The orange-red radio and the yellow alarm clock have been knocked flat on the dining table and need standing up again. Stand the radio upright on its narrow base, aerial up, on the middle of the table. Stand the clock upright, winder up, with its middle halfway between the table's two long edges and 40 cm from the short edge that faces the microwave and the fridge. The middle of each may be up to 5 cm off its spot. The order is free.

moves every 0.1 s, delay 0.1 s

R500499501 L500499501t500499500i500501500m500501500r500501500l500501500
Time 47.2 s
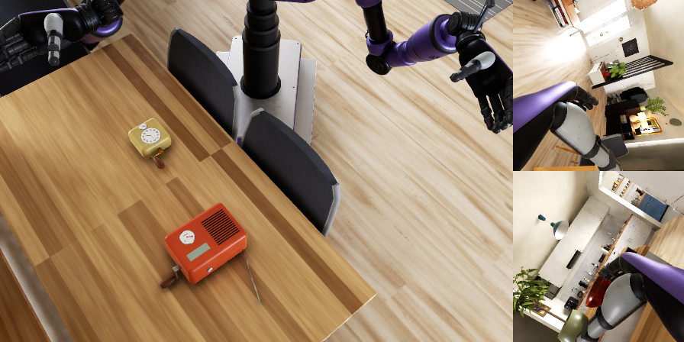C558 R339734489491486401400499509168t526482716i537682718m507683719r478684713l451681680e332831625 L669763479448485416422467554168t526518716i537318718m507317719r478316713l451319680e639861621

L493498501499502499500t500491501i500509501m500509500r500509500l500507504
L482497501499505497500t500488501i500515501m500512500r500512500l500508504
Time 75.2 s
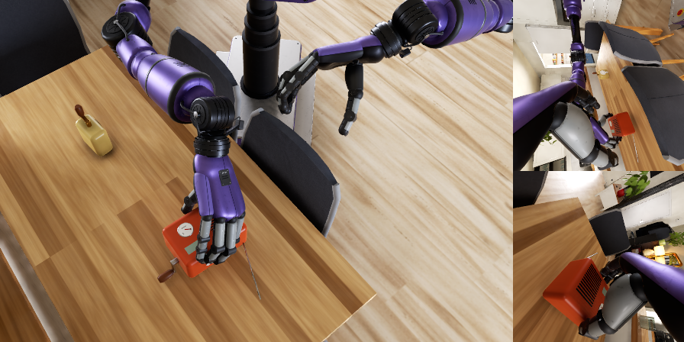C558 R466793386453584474557507418135t528503718i537664720m507664720r478660712l452662689e407745525 L543745447467561428590499457138t526501718i537337719m507336719r478336712l452333687e688734547

R480496519491504496500e462517507
R476495521490505495500e459519510
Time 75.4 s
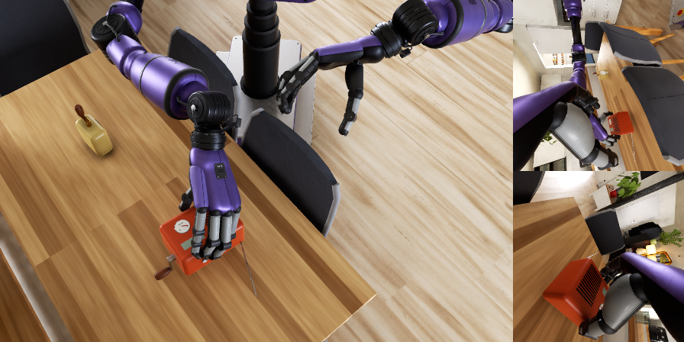C558 R463793389454583468555498416135t527503718i537663720m507664720r478659712l452662689e398748527 L543745447466561428590499457138t526501718i537337719m507336719r478336712l452333687e688734547

R474496523490506494500e459522513
R472496524490507494500e462522515
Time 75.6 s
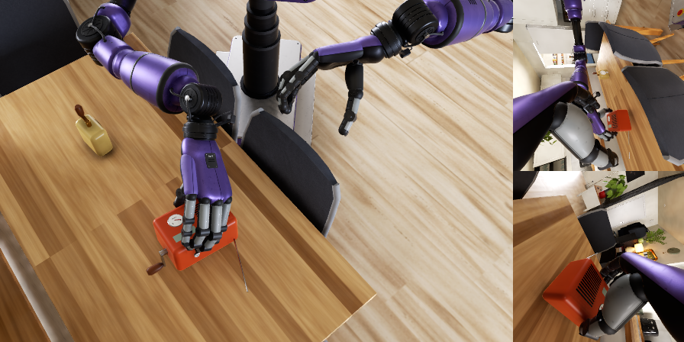C558 R458792393457581461551486415135t527502718i537663720m507664720r478659712l452662689e385752530 L543745447466561428590499457138t526501718i537337719m507336719r478336712l452333687e688734547

R470497525490508495500e466523516
R470497525489508495500t497524501r501499501e470523517
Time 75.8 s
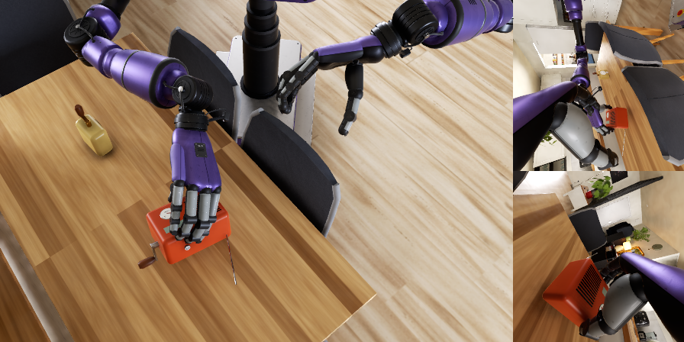C558 R452792398460579454546474415135t526502718i537663720m507664720r478659712l452662689e373758534 L543745447466561428590499457138t526501718i537337719m507336719r478336712l452333687e688734547

R471497525489508495500e473525518
R471498525489508495500e477524518
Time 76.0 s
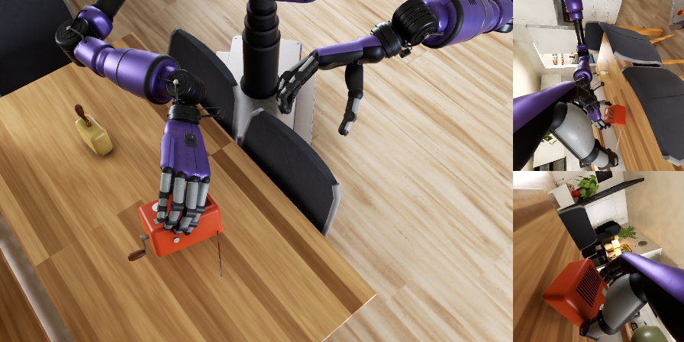C558 R446792403462576447540462417135t525502718i537663720m507664720r479659713l452662689e363763540 L543745447466561428590499457138t526501718i537337719m507336719r478336712l452333687e688734547

R471500525489509496500t499524501r499497500e480524518
R471501524489509496500e483525518
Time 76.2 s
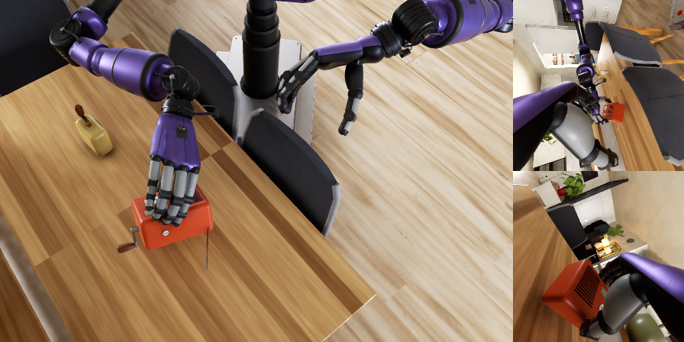C558 R440792407463572441534452419135t525502718i537662720m507664720r479658713l452662689e355769545 L543745447466561428590499457138t526501718i537337719m507336719r478336712l452333687e688734547

R472502525488509496500t500525501i499489501r499499500e485527519
R472503525487509495500r500503500e486528520
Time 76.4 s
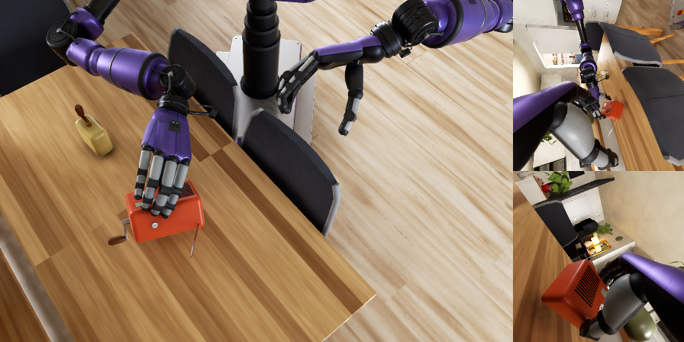C558 R434792412463568436527442423135t525502718i537662720m507664720r478656713l452662689e349775551 L543745447466561428590499457138t526501718i537337719m507336719r478336712l452333687e688734547

R472503525487509495500e488528520
R472503524487509496500e490527520
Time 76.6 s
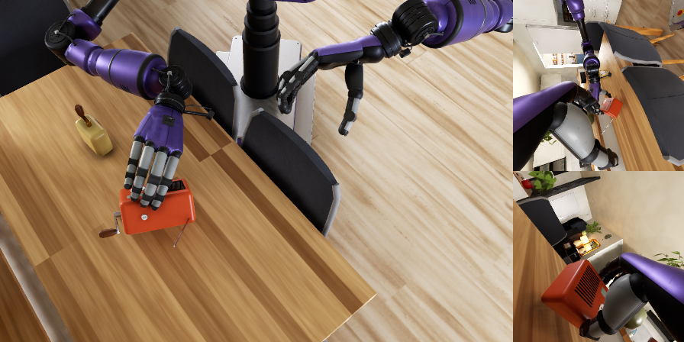C558 R428793417464562431520433429135t525501718i537662720m507663720r478658713l452662689e344781557 L543745447467561428590499457138t526501718i537337719m507336719r478336712l452333687e688734547

R472503523487508496500r500498500e493526519
R474504522487508496500e495525518
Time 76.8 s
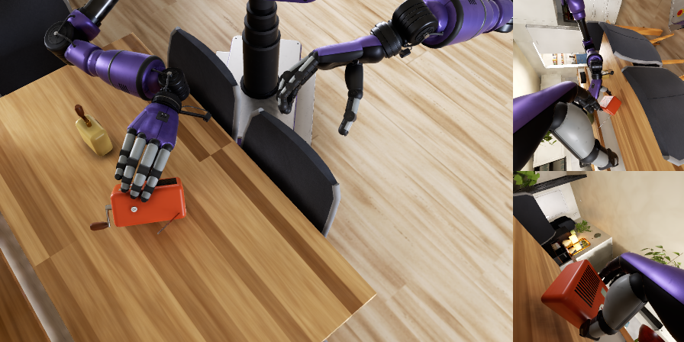C558 R421794422463557427513425435135t525501718i537661720m507663720r478659713l452662689e340787562 L543745447467561428590499457138t526501718i537337719m507336719r478336712l452333687e688734547

R478507519489508496500e499522513
R483508515491507497500t502526501r500501500e503519509
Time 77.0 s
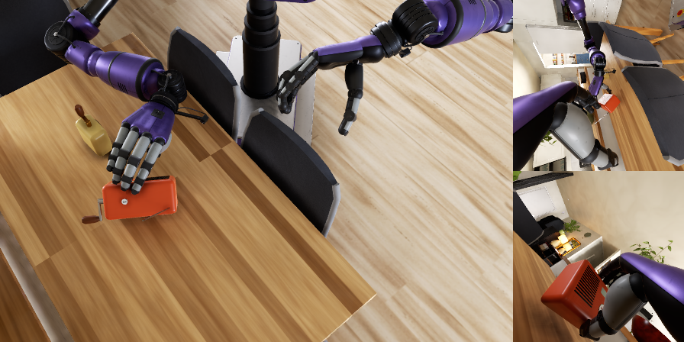C558 R416796426462551423507419442135t524501718i537661720m507663720r478657713l452662689e337792568 L543745447467561428590499457138t526501718i537337719m507336719r478336712l452333687e688734547

R488509511494505499500e505517506
R493509507496504500500e507513502
